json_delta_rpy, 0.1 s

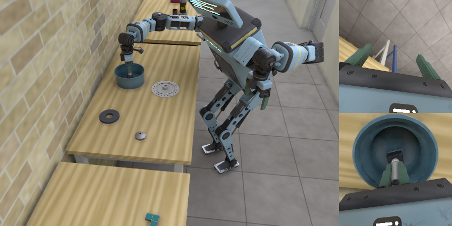R 658 -184 84, 0 -1 -100, 18 98 -1, 15. L 288 557 256, 0 0 -100, 0 100 0, 110. Base. Camera 1069 1379 1081, -31 -70 -65, -91 40 0

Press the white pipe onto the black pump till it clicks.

{"right": {"position": {"x": 0.0, "y": 0.3, "z": -2.4}, "grip": 0.00}}
